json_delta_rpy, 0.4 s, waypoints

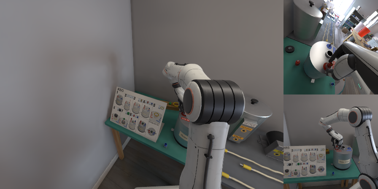R 537 -152 241, 1 -2 -100, -71 -70 1, 17, tips 20 39 177, 22 91 178, 10 64 89, -14 60 80, -32 59 73. Base. Camera 28 153 787, 79 -3 -61, -4 -100 0

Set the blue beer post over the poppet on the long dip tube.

{"arm": {"position": {"x": -0.2, "y": -0.2, "z": -0.3}, "grip": 0.18, "thumb": {"thumb_x": 0.3, "thumb_y": -5.1, "thumb_z": 0.0}, "index": {"index_x": -1.1, "index_y": 6.6, "index_z": -0.7}, "middle": {"middle_x": -0.9, "middle_y": -0.7, "middle_z": 12.7}, "ring": {"ring_x": 0.3, "ring_y": -2.5, "ring_z": 9.9}, "little": {"little_x": 1.5, "little_y": -3.0, "little_z": 8.8}}, "base": {"forward": -0.1, "left": -0.1, "turn_left": 0.0}}
